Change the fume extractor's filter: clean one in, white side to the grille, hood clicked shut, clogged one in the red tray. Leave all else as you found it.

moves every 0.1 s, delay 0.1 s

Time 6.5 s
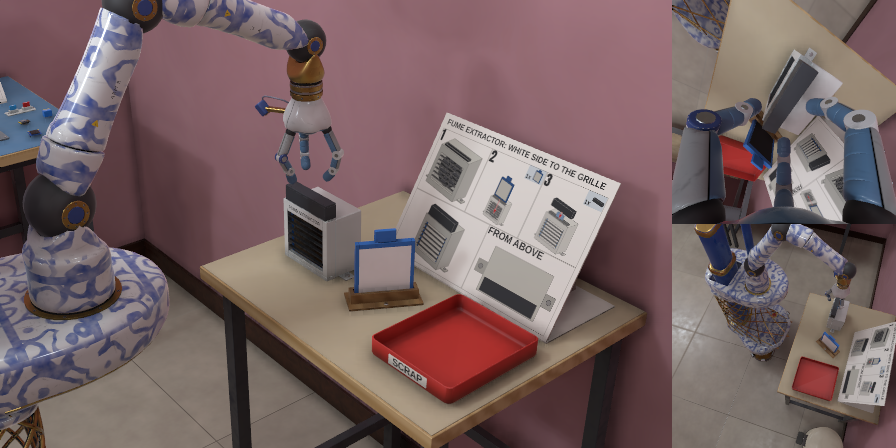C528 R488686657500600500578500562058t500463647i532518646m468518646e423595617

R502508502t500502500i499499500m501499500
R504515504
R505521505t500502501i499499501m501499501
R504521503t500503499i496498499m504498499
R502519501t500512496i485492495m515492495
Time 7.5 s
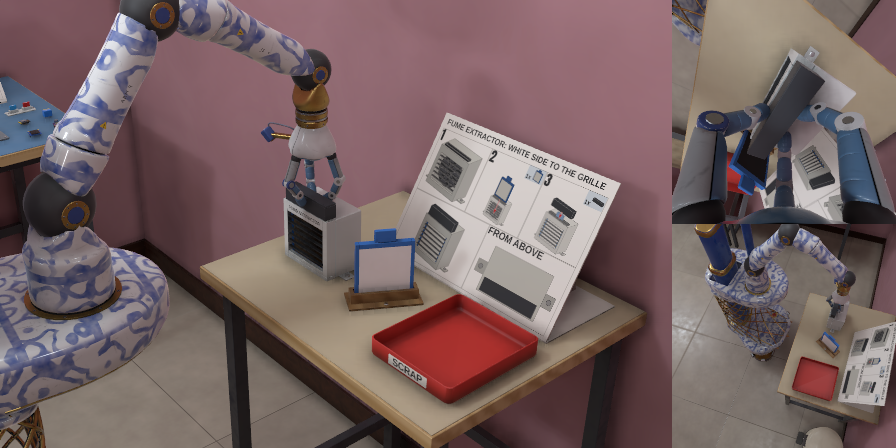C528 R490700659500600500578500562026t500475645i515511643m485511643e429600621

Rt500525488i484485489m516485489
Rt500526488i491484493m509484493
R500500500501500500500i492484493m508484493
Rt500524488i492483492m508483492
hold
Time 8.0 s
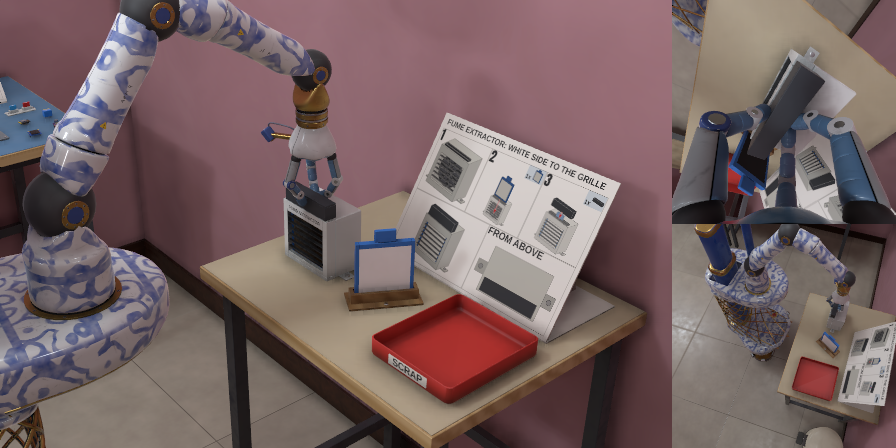C528 R490700659500600500578500563018t500475645i508511641m492511641e429600621

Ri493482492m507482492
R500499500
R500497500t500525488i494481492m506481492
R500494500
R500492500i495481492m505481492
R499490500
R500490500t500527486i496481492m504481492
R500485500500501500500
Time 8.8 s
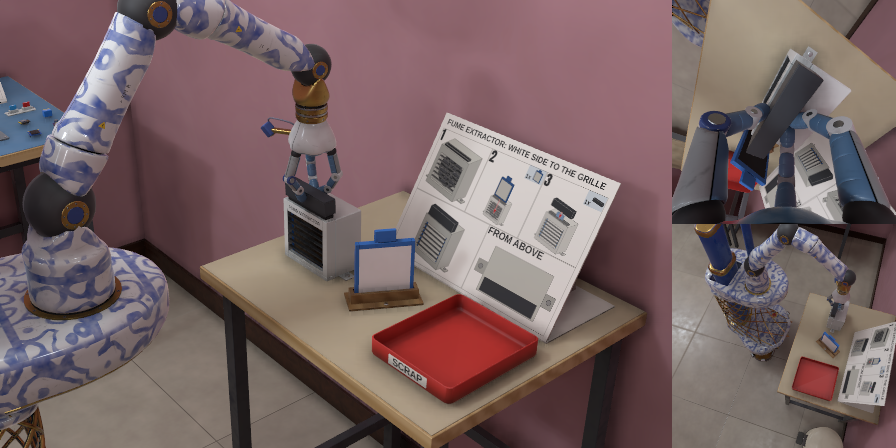C528 R490696659500600500578500563018t500474646i508510642m492510642e427599620

R498479498t500526487i486487488m514487488
R489478492
R480481484
R469490475
R463502470
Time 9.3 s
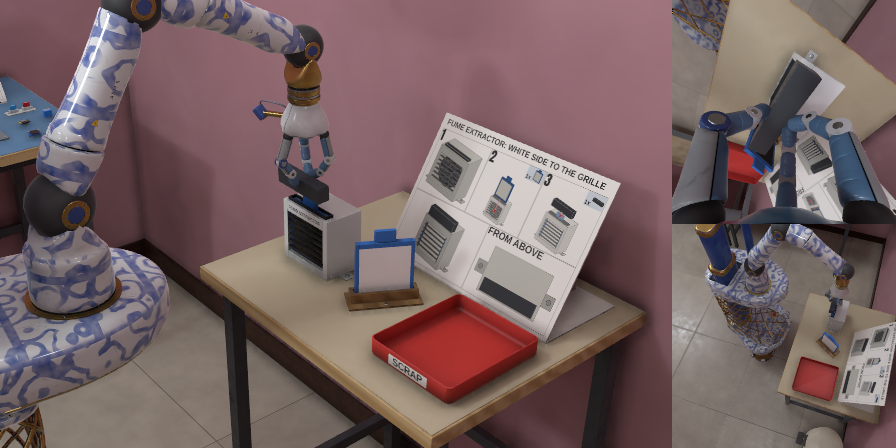C528 R484687654501600501579499562017t500474646i506510640m494511640e418592612

R466518473
R473533479
R485545488
R495550496
R499553499
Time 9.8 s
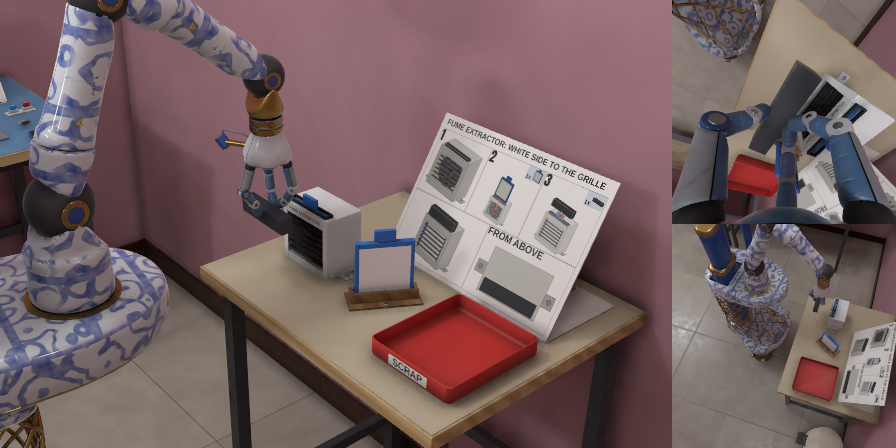C528 R470703643500600501579499562017t500474646i506510640m494511640e416591611

R500552500
R500544500
R500536500
R500523500
R500512500
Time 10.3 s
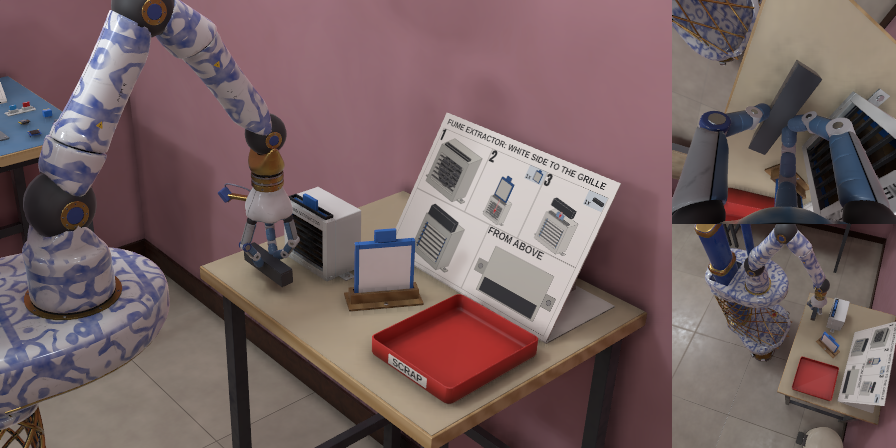C528 R470728643500600500579500562017t500474646i506510640m494511640e428599620

R500506500
R500503500
hold
hold
R500499500499500500500t500522490i492488492m508487492
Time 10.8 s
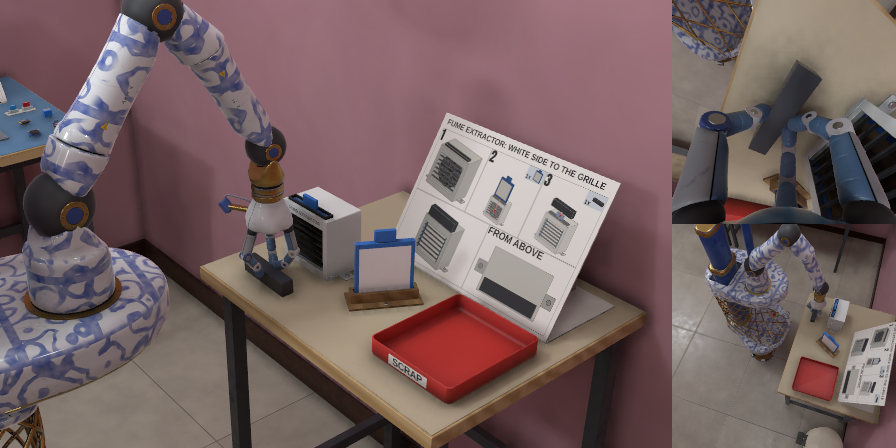C528 R470730643500600500579500562017t500474646i506510640m494511640e429600620

R501500501498500501500t500518492i496490495m504490495
R501500501496500502500t500516494i499492498m501492498
R501501501496500502500t500514495i501493499m498493499
R500502501497500501500t500512496i503494500m497494500
R500502501t500511496i504495500m496495500
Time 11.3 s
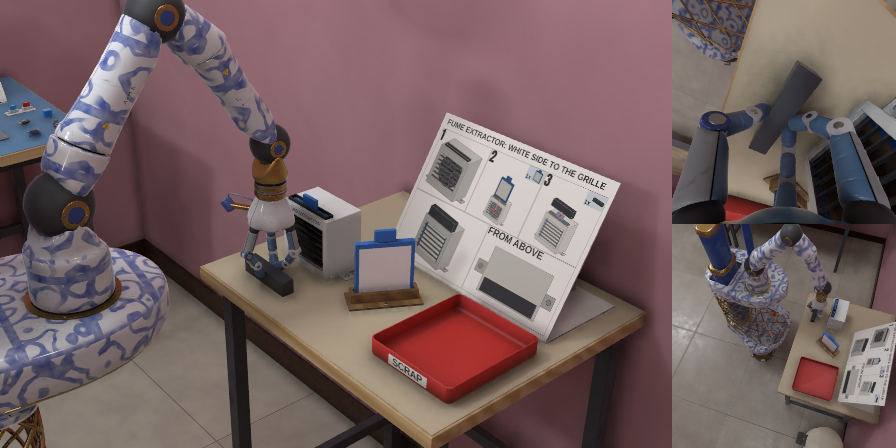C528 R470730643498600495578505562018t500474646i507511641m493511641e430601623

R500503500i504496501m496496501
R500504500t500510496i505496501m496496501
R500499500t500509497m495496502
Rm496496501
hold
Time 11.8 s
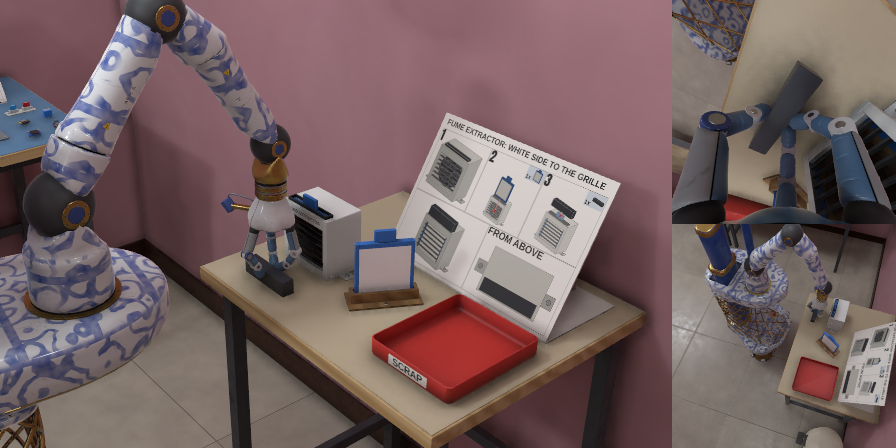C528 R470730643498600495578505562021t500474646i509512641m491512641e430602624

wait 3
Rt500506498i502497500m498497500
R500499500t500501499i500499500m500499500
Rt500499500i501500500m499500500
Rt500499500i502501500m498501500
Rt500499500m497501500
Rt500498500i503501501m497501501
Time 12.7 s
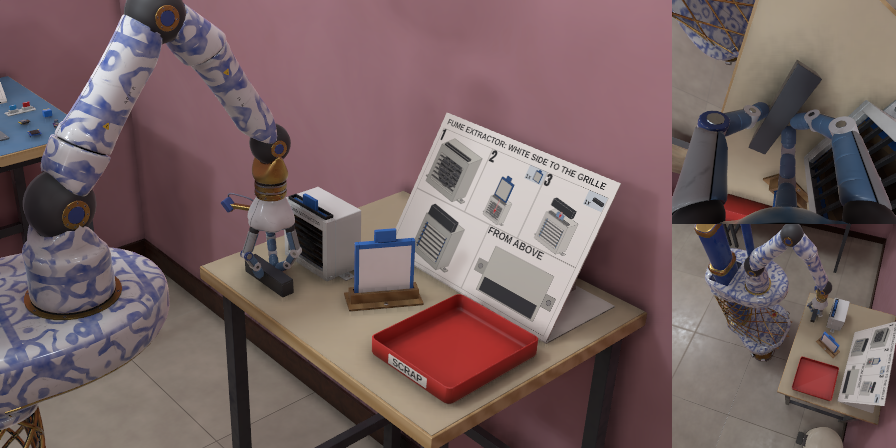C528 R470730643498600495578505562024t500472646i510513641m490513641e430602624

Rt500493500i510504503m490504503
Rt500491500i516506504m484506504
Rt500494500i516505504m484505504
Ri512503502m488503502
Ri507501501m493501501
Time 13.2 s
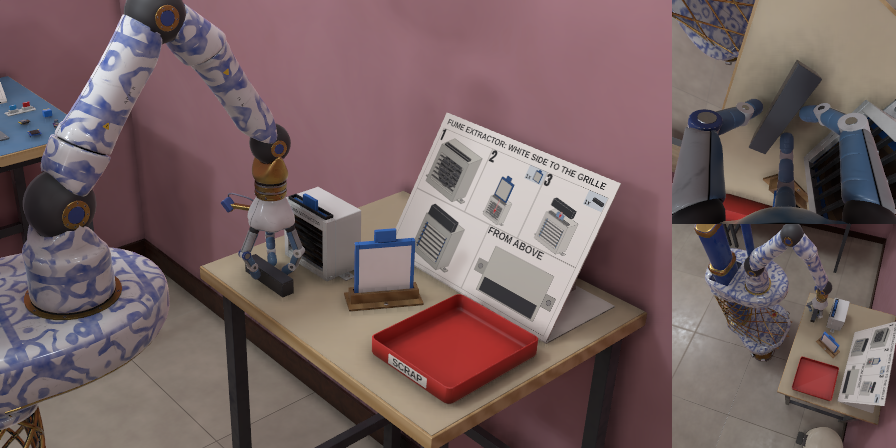C528 R470730643498600495578505562052t500463647i527518646m473518646e430602624

Ri504501501
Rm498500501
hold
Ri501500500m499500500
hold
R500499500
R500493500500500501500
R500485500
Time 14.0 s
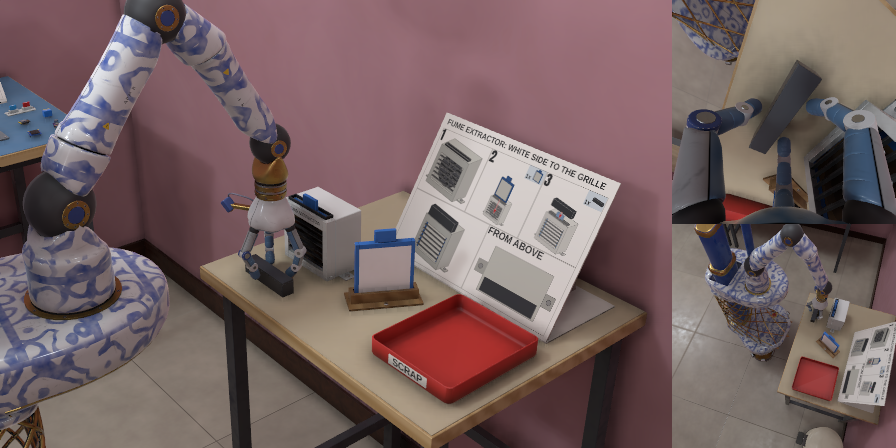C528 R470730643497600494578506562057t500463647i532519647m468518646e429601623

R500473500
R500462500t500503500i498498500m502499500
R500454499501500500500t500508500i493496500m507496500
R500451499t500512500i490494500m510494500
R501450500501500500500t500501500i498499500m501499500
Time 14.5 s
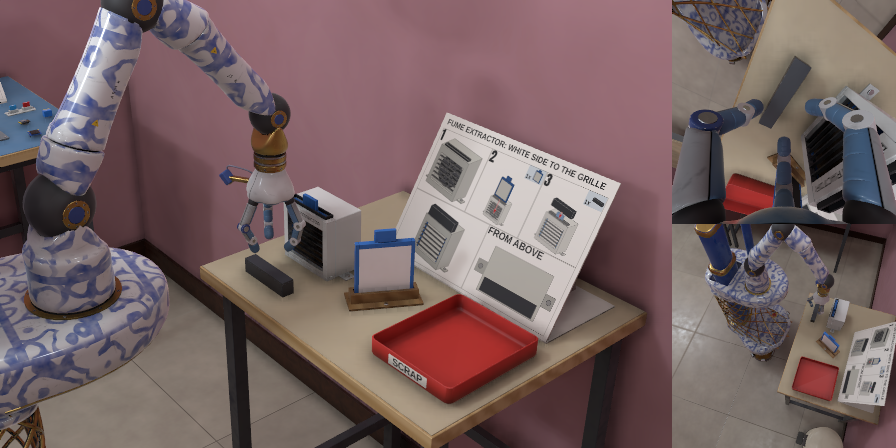C528 R470710643497600496578505562048t500469647i528516647m472516646e418592614

R504451503501500500500t500505499i493496498m506496498
R514458511501500499500t500504500i496498500m503498500
R525468519501500499500t500503499i497498499m503498499
R533482526501500500500t500505498i494496498m506497498
R536495528501500500500t500499500i501500500m499501500
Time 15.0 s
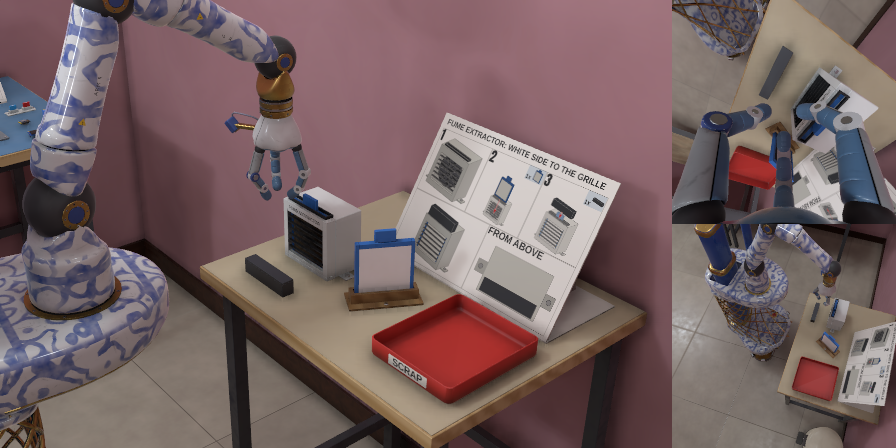C528 R480688651499600498578502562032t500476645i520512645m479512645e418592613

R530505523501500499500t500502500i497499500m502499500
R520511516t500504499i495497498m505497499
R510511508t500508498i491495497m509495497
R504509503t500498501i502501501m498501501
R501505500i506503503m495503503
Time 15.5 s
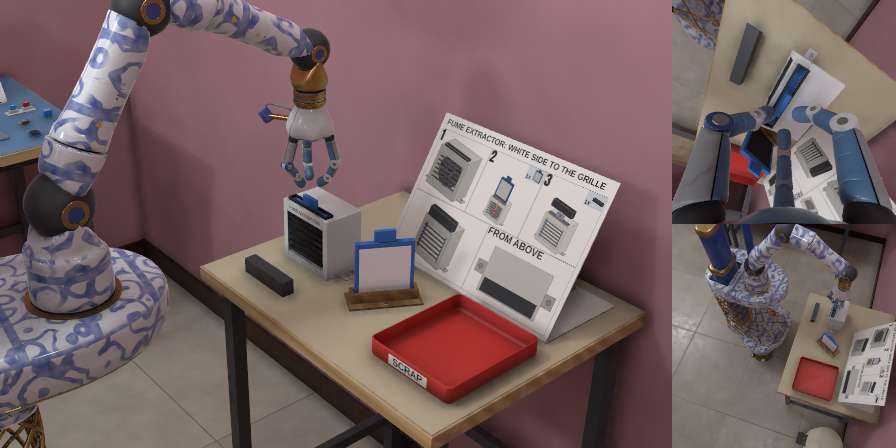C528 R490692658499600499579501562019t500481645i514508644m485509644e426598619

R500503500t500495502
R500501500501500500500
hold
hold
R499503500t500501500i498499499m503498499
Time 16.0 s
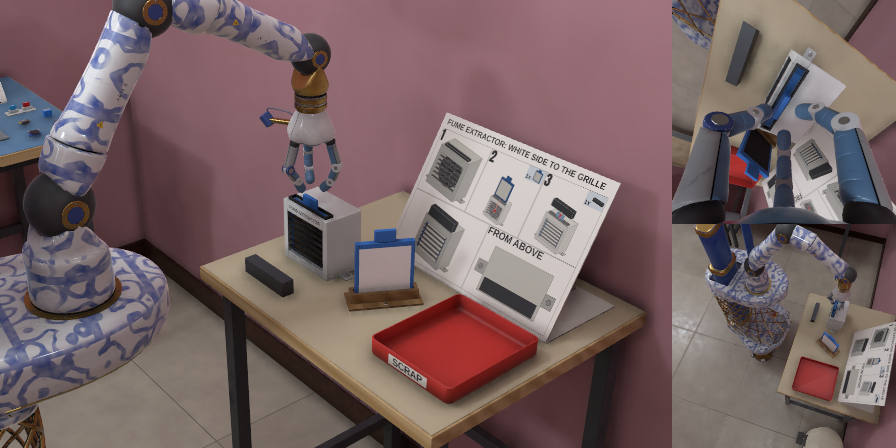C528 R490692658499600500579500562032t500476646i521512647m479512647e426598619

R499508500t500505498i493496497m507496497
R500512500500500499500t500501499i498499499m502499499
R500515500t500504499i495497498m505497498
R500513501t500498501i502501501m498501501
R500509500t500502499i498499499m503498499
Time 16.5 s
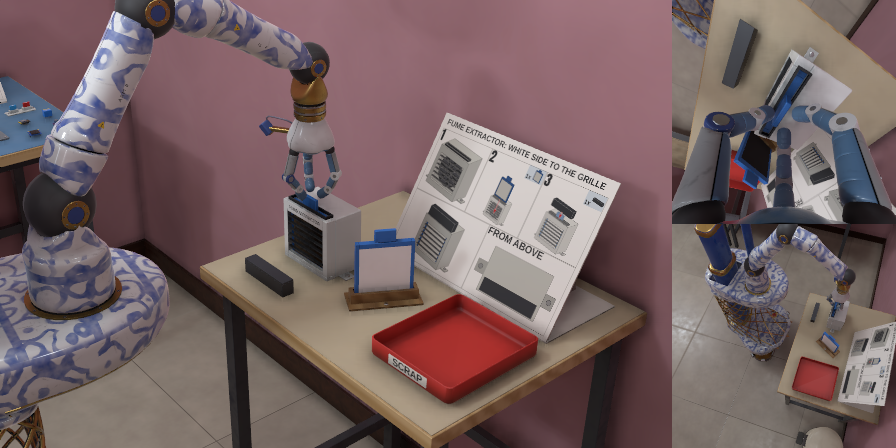C528 R490699659500600500579500562022t500480645i516509645m484509645e428599621

R500505500t500499501i502501502m499501502
R499502500t500502501i499500501m502499501
hold
Rt500504501i497498501m504498501
Rt500505500i497498500m504498500
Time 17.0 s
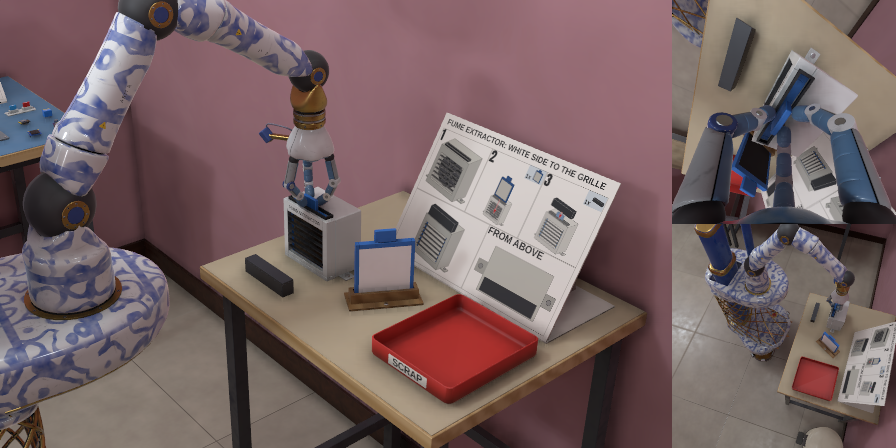C528 R489700659500600500579500562019t500481647i516509646m486508647e428599621

Rt500505500i496498500m504497500
Rt500505500i496498500m504497500
Rt500501500i496498500
R500499500t500501499i498499500m502499499
R500497500t500506497i496497497m506496496
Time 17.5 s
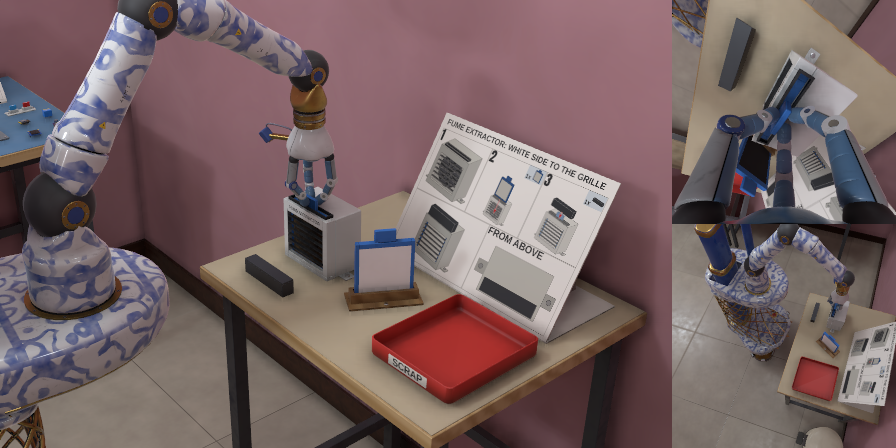C528 R490700659500600500579500562011t500485647i511507647m489507648e428599621

R500489500t500510495i491494494m511493493
R500478500t500512494i488493492m513491491
R500467500i491493494m510492493
R500458500t500511495m507492495
R500454499i494493496
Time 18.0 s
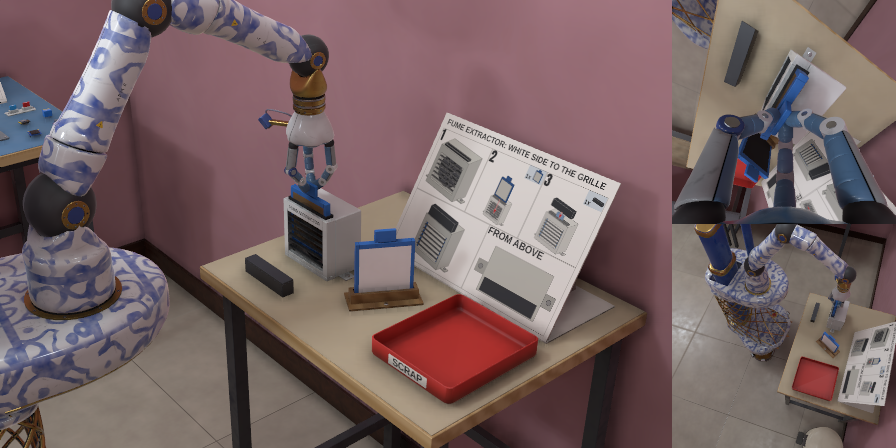C528 R490686659501600500579499562004t500487646i507506644m494506645e424596618

R500452500
R501452499501501499500
R501453497502504497500
R508463487504508495500
R519481471505511493500t500512494m506491495
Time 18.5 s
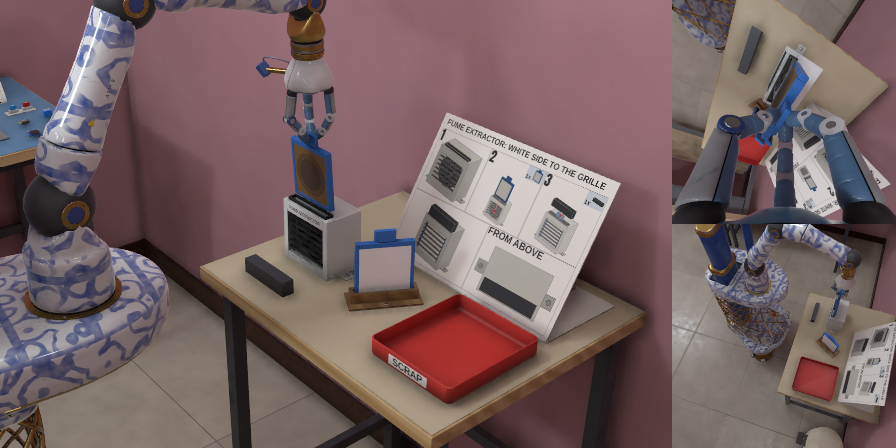C528 R491661656505600504582493557004t500486646i507505644m494506645e418592612

R527495458506512491500
R529499455506512490500
R529500455505512489500
R529501456504513489500i495493496m506491495
R529503456504513489500
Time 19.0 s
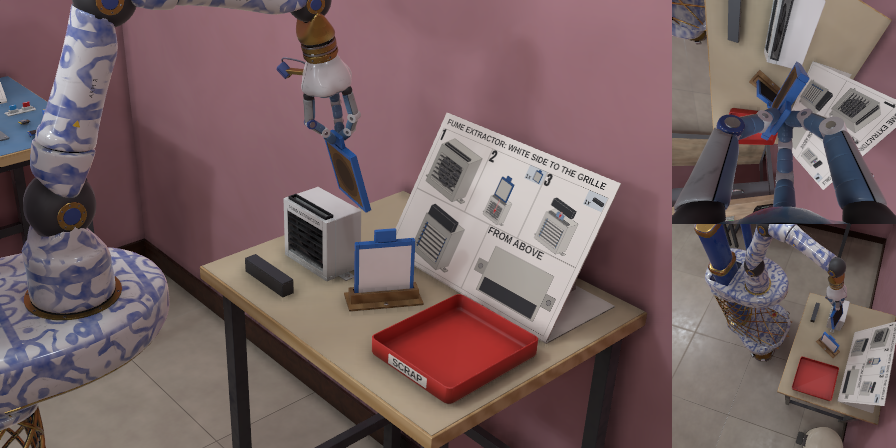C528 R507660633525596510590473534004t500486646i507505644m494505645e414589602

R528507456503513488500
R528513456502512487500
R527518458502510487500
R526523460502509487500i496493496m505490495
R524528463502508487500
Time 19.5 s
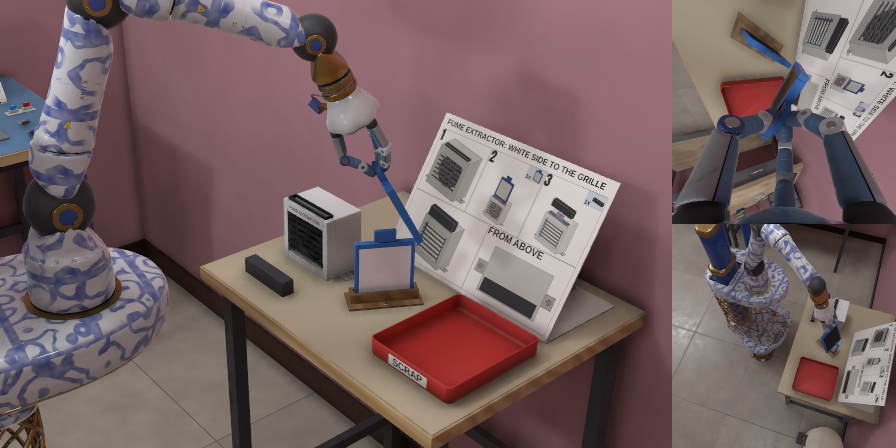C528 R523668609548587508586451513004t500486646i507505644m494505645e416589598

R524532465501508486500
R523533465501508486500t500511495i492494495m510493494
R522534465501507487500
R522535465500507487500
R519534469499507489500
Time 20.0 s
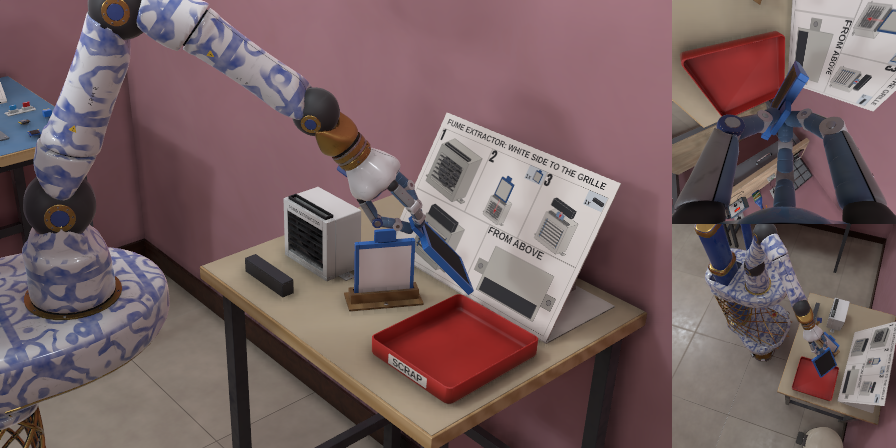C528 R535684591566575502575434502004t500486647i507505644m495506645e428593592

R513532478499505491500
R508525489500503494500
R504516496
R501508500
R499504501m508492493
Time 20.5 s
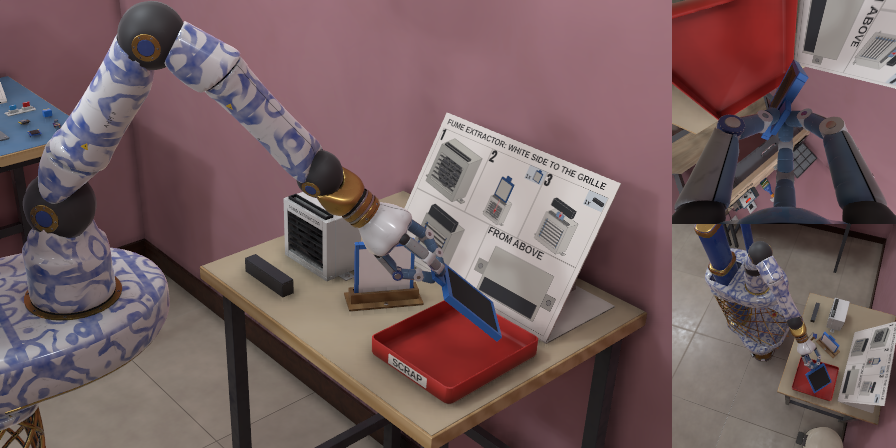C528 R541698583574567497567426497004t500486647i507506644m495506645e436598581

R500502501
hold
hold
hold
R500504500
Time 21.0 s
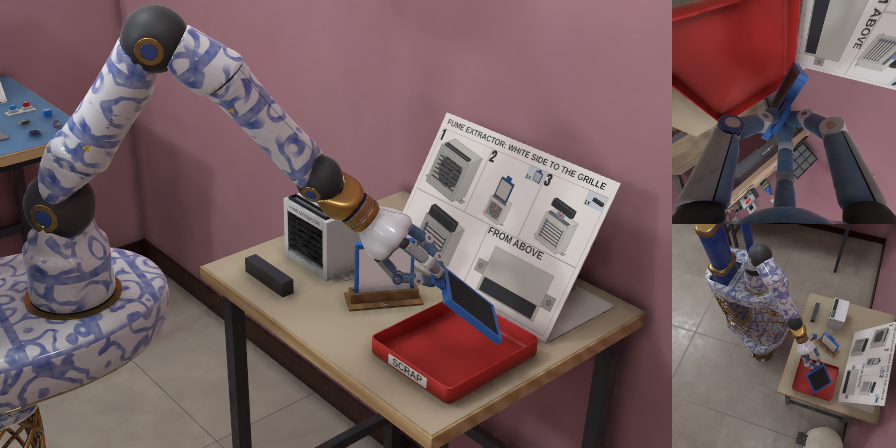C528 R541698583574567497567426497004t500486647i507506644m495506645e437599581

R500509500
R501515501
R502518501
R501520501
R501519501m508491494
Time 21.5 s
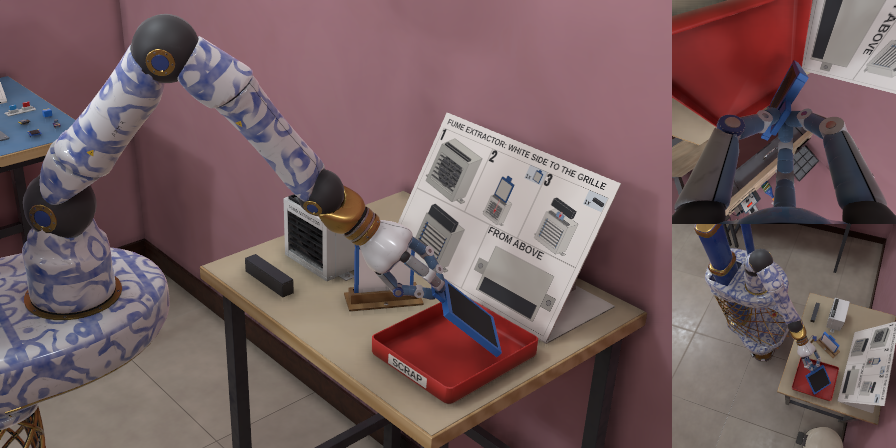C528 R542707583574567497567426497004t500486647i507506644m495506644e442603578

R501515501500500499500e510510491
R501511501t500508496i494495496m506493496
R500506500t500503499i498498499m502498499
R500503501t500499500i501500500m500501500
R498505500t500499500i501501500m499501500
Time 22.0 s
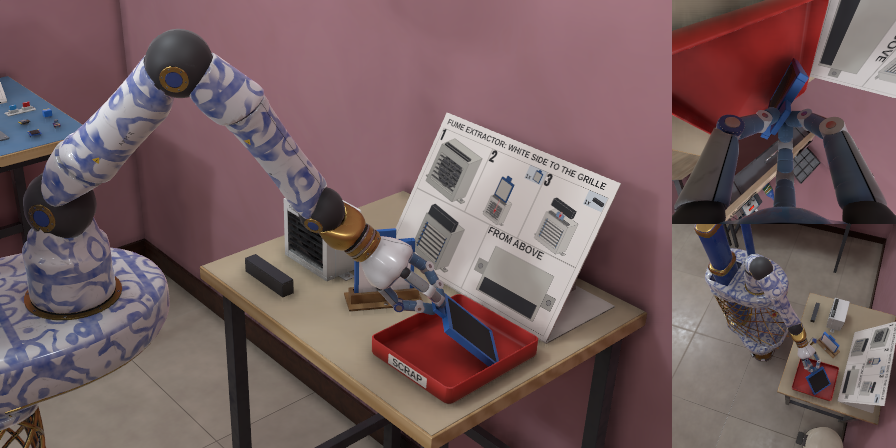C528 R542712584575567497567425497006t500485647i508506645m494506645e446606575

R496509500t500499500i502501500
R495512500t500498500i502501500m498501500
R495513500501500501500t500499499m498500499
R497513500501500504500t500494499i507503500m491504500
R498513500500500507500t500489499i513506501m485507501
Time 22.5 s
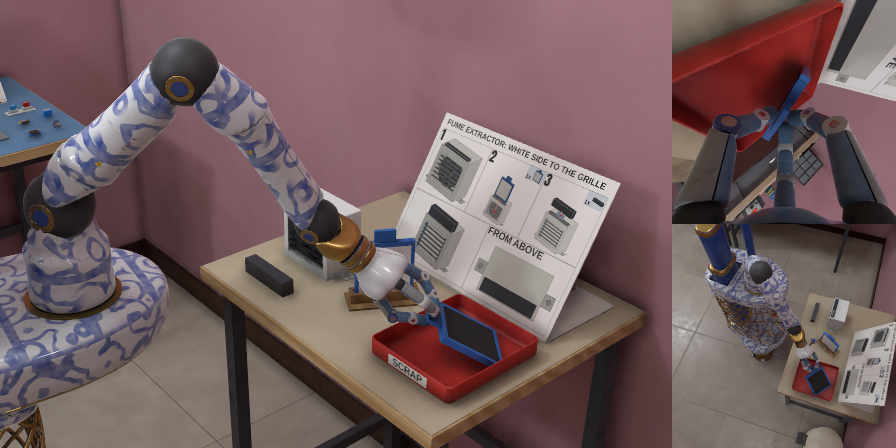C528 R540718583573568497568427496013t500482647i511508645m491508645e448609574

R498514501500500509500t500489500i513506502m485507502
R499513501500500509500
R500511500500500507500i505503501
R500508500501500505500
R500504500500500503500
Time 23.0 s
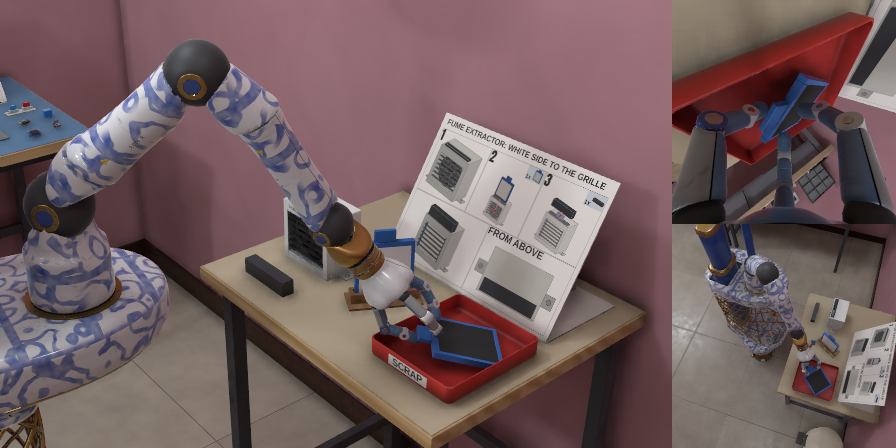C528 R539726584562578498578438496041t500470647i524514647m476514646e452611579

Rm499500500
hold
hold
R497500500500500504500
R494499500500500509500t500503500i498498500m502499500
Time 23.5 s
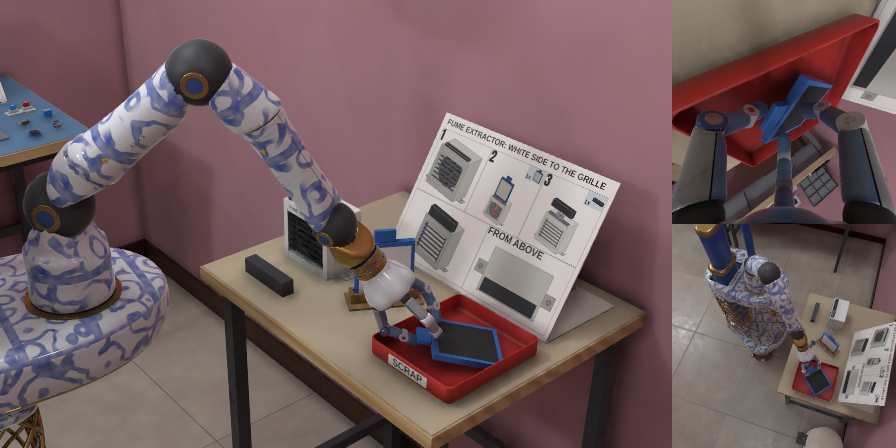C528 R538726584560580498580440497042t500470647i525515647m475514646e452611582

R492490500501500515500t500505500i496497500m504498500
R492478501501500519500t500505500
R496462501501501518500t500503499i495497499m504497499
R500450501500501516500t500501500i499500500m501499500
R500446504500500516500
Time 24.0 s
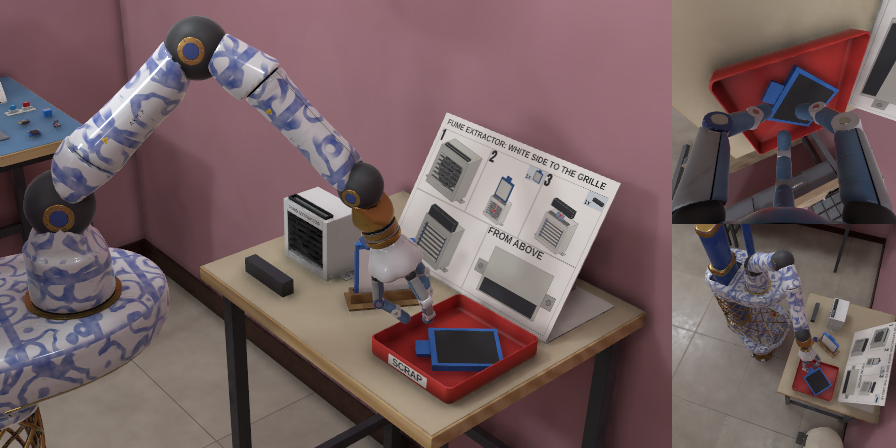C528 R535708584531595500595469496031t500476646i520512646m480512646e448607601

R499449508500498516500
R497461513499490512500
R495474517498480508500
R495484520498474506500
R495489523499471504500
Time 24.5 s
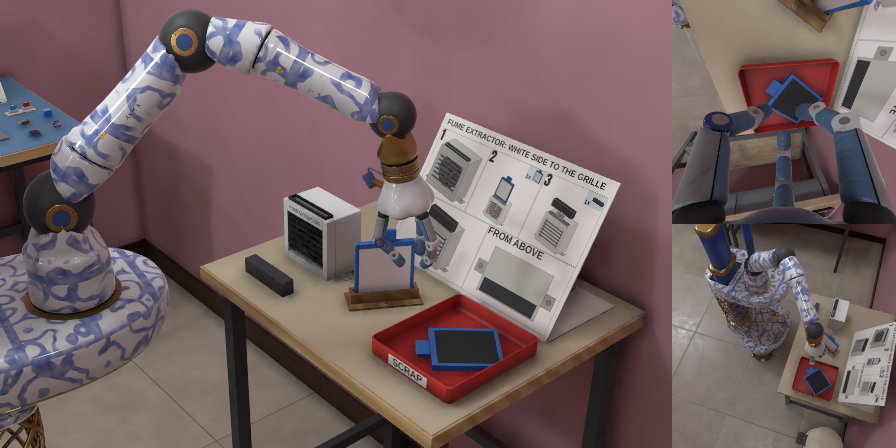C528 R532692593514599503595486527032t500476647i520512647m479512646e446606602

R494493525499470503500
R492495527499469503500
R492496529498469503500
R493496529498470503500
R493496529498470502500
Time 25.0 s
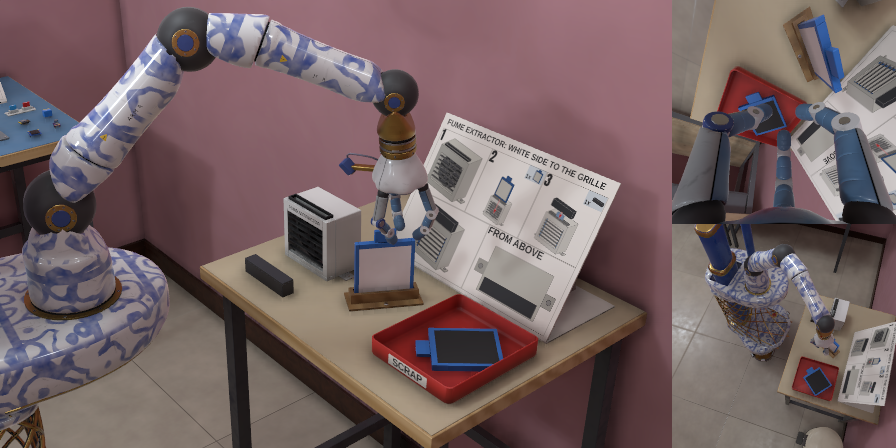C528 R528689609505600506564492576032t500476647i520512647m479512646e446606603

R492496529498470502500
R492496529497470502500e499502511
R492497529497470501500
R493498528497470501500
R493500524497470501500
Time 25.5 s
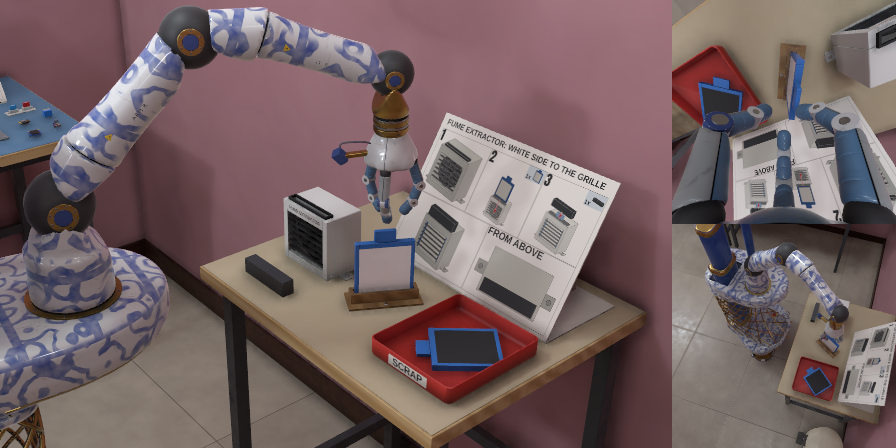C528 R524687623501600503517497599032t500476647i520512647m479512646e445606608

R496507516497474501500
R498513507498480500500
R500514502499489500500
R500510500500496500500
R500505500
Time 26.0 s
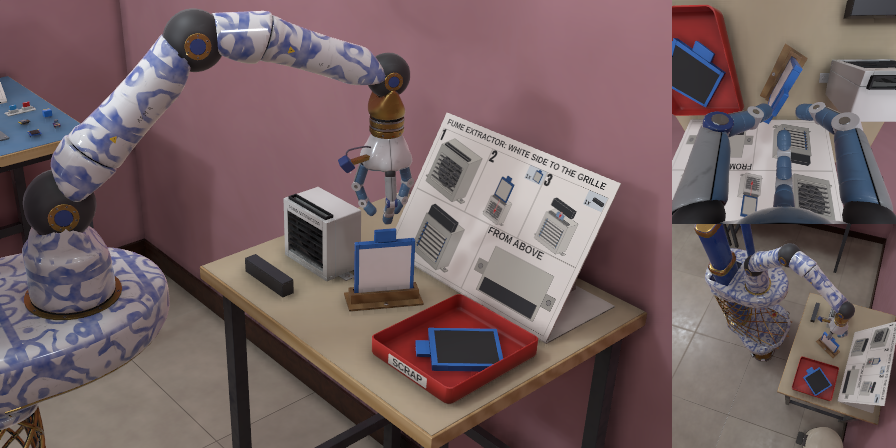C528 R523693628500600500485500599032t500476647i520512647m479512646e447608610

R500502499
hold
hold
hold
R499503499t500502499i498499499m502499499
R499507498t500505498i494496497m506496497
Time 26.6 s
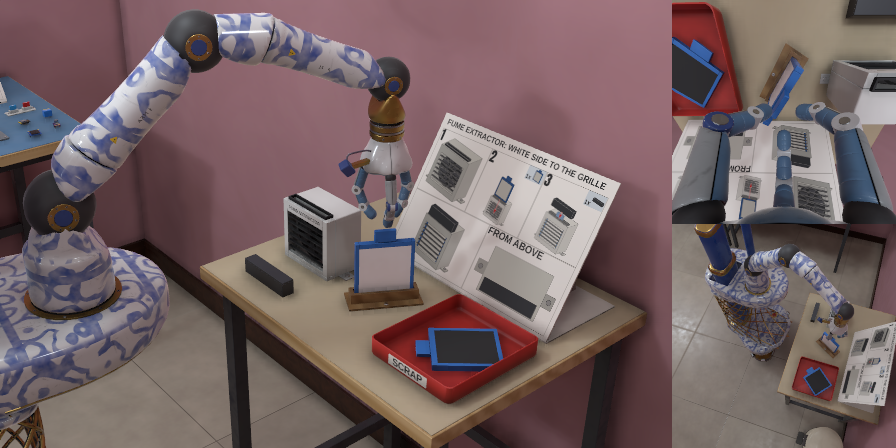C528 R523694627500600500485500599031t500476646i520512646m479512646e447608609

R500511498t500501500i500499500m501500500
R500514499500501499500t500502499i497498499m503498499
R500513499t500506498i493496497m507496497
R500509499500500500500t500500501i500500501m499500501
R500505500t500501502i500500502m500500502
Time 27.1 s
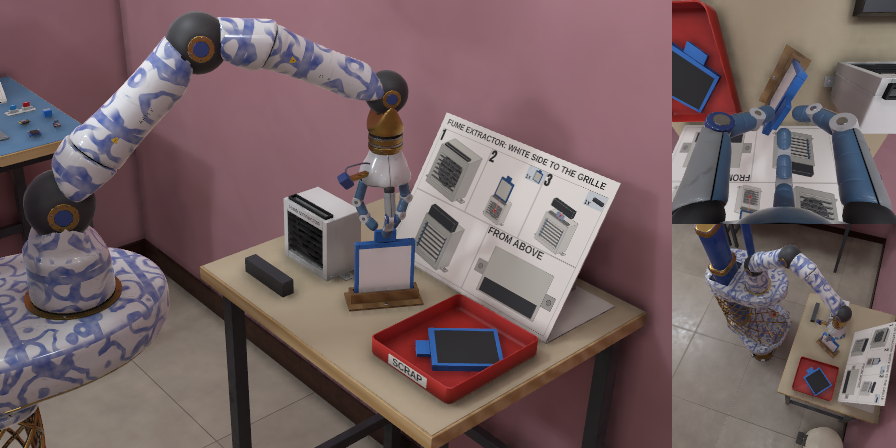C528 R523700627500600500486500599017t500482645i514508644m486508644e448610610

Rt500501502i501500503m499500503
R499500500t500504500i498499501m502499501
Rt500505500i496498500m504498500
Rt500505500i495498500m505498500
Rt500504500i495498500m504498500
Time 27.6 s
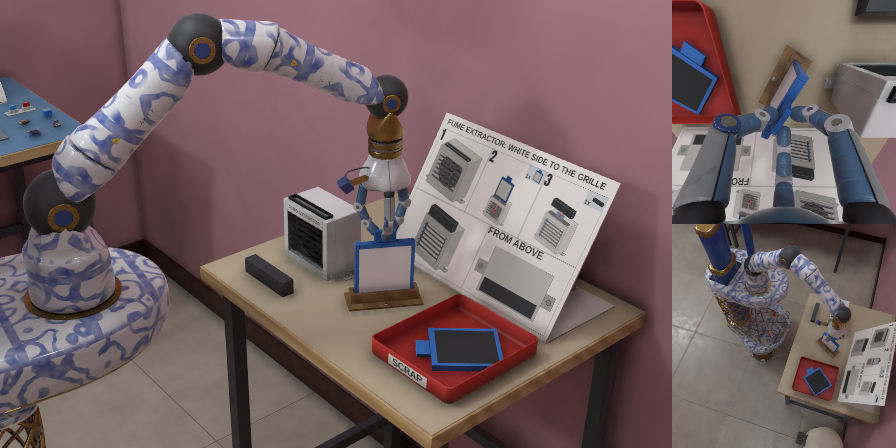C528 R523701627500600500486500599014t500485647i513508647m487508647e448610610

Rt500499500i498499500m504497500
R500498500t500504498i496496497m504497497
R500494500t500508496i492494494m508494494
R501486500t500512494i488492492m512493492
R501478500500501500500i490493494m509493494
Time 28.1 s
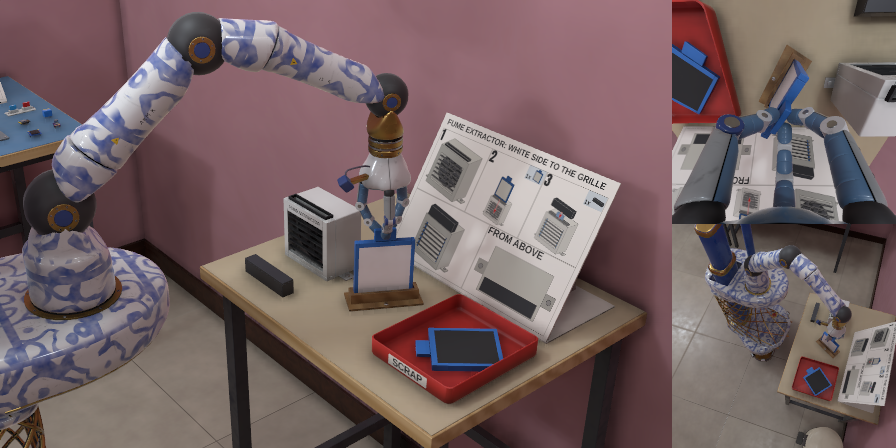C528 R523699627500600500486500599006t500486646i508506645m492506645e447609609

R500468500499506500500t500511495i493493496m506493496
R500460500499513500500
R500453500499518500500
R499450501499520501500i492493494m508494495
R492452507498522501500
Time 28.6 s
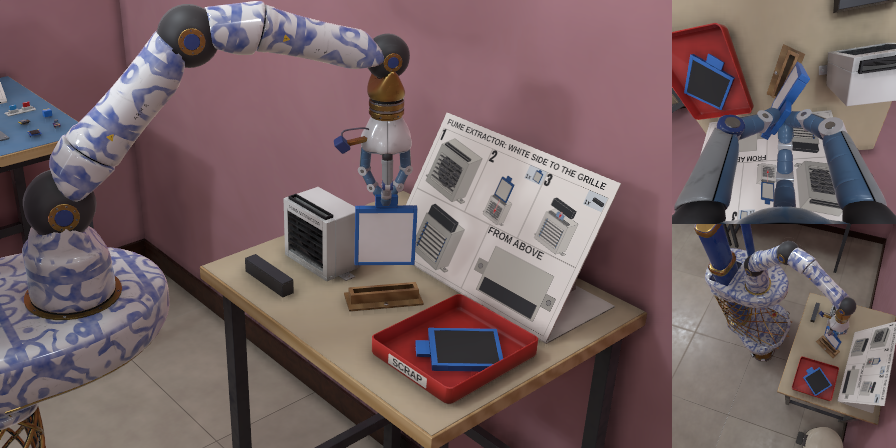C528 R523675627500600498511502599004t500487646i506506644m493506644e444606610

R484459515498524501500
R474473525499524501500
R467487532499523501500
R463495536498522501500
R462499537499521502500
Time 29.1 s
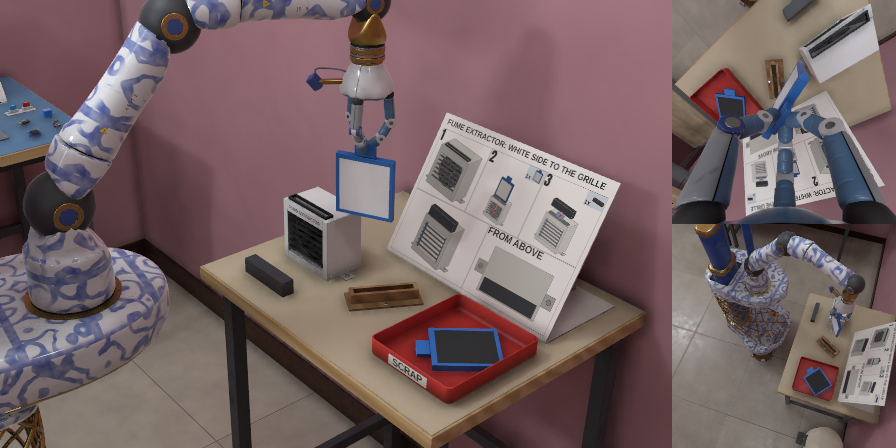C528 R510662639498600496550505587004t500487646i506506644m494506644e433600615

R463500536499520502500
R465500534499519502500
R471503528500516501500
R479507520500512501500
R489508511500506501500
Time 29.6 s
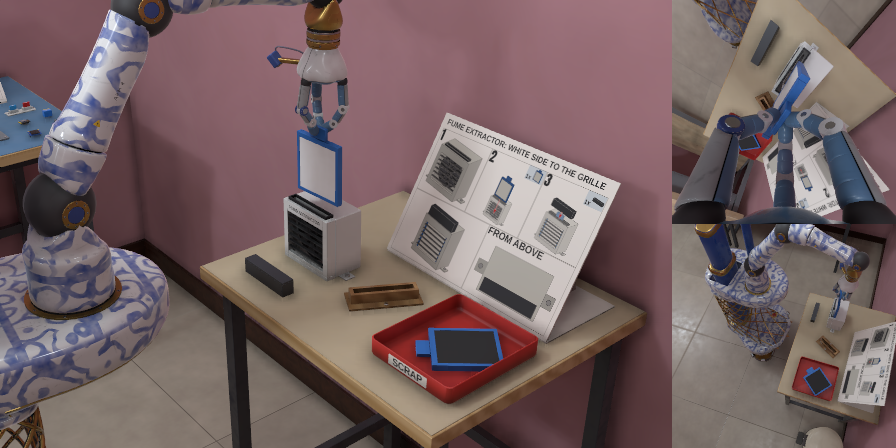C528 R491664658495600495577508563004t500487646i506506644m494506644e424597620

R496507504
R499505500
hold
hold
R500500500
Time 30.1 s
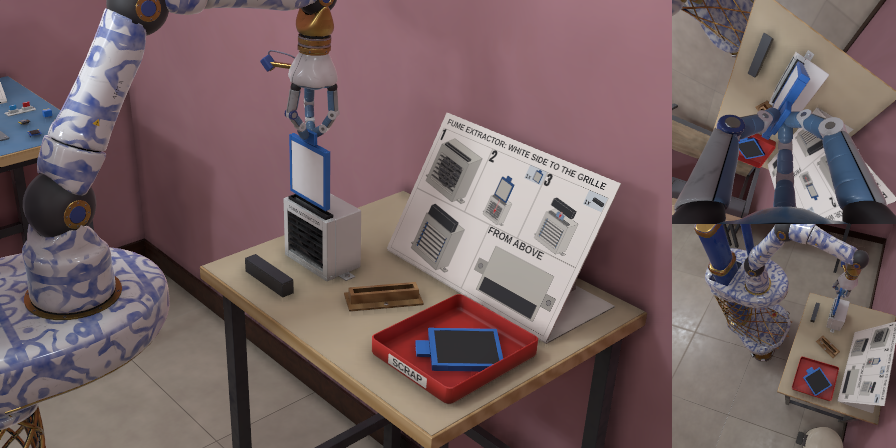C528 R490666659494600495578508562004t500487646i506506644m494506644e424597620

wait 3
R500502500500501500500
R501504500499501500500
R501505500e498501505
R500505500499500499500e497501504
R499505500
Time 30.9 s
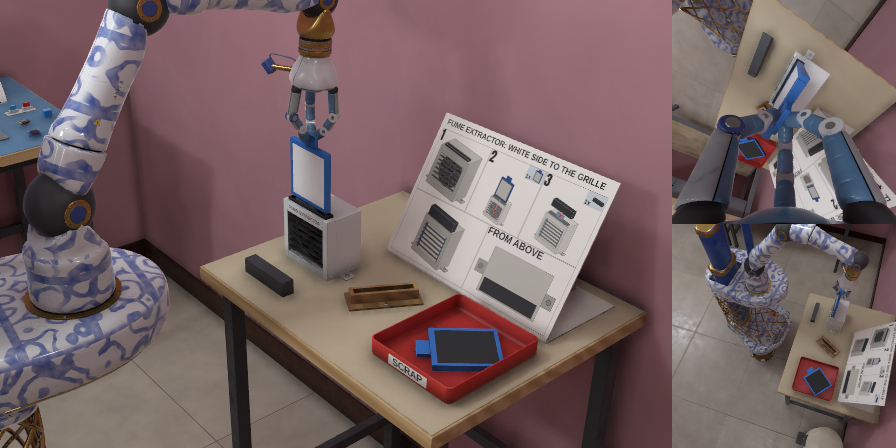C528 R490668659494600494578508561004t500487646i506506644m494506644e424597621

R500505500i493493495m507493494
R500503500
hold
hold
hold
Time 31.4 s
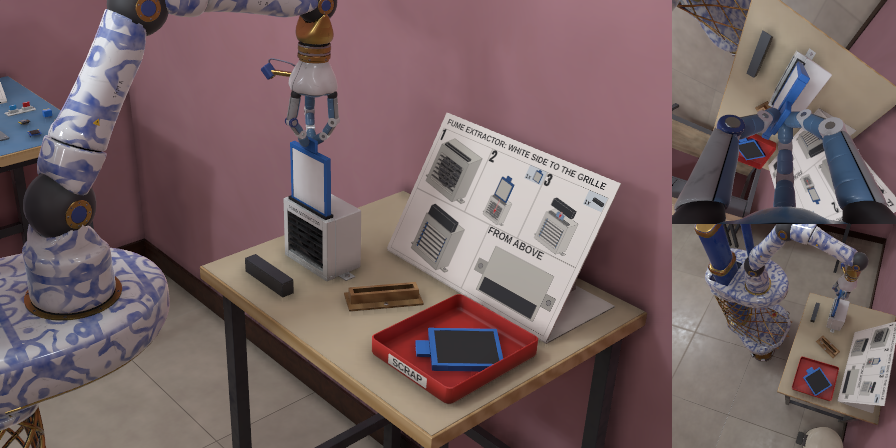C528 R490670659495600493579508561004t500487646i506506644m494506644e424598621

R500509499
R500521499
R500531500
R500538500
R499541499
